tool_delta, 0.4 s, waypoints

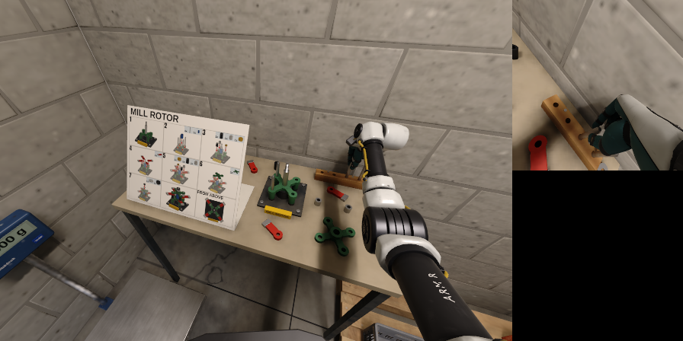R 378 518 608, 0 100 0, -1 0 100, 2, tips 15 34 125, 16 57 126, 6 44 74, -10 40 66, -22 39 60. Base. Camera 622, 0 67 74, 100 0 0

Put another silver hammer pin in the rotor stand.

R500500485500500500498t501509497i501492498m500500495r500500495l502500495 B500500500
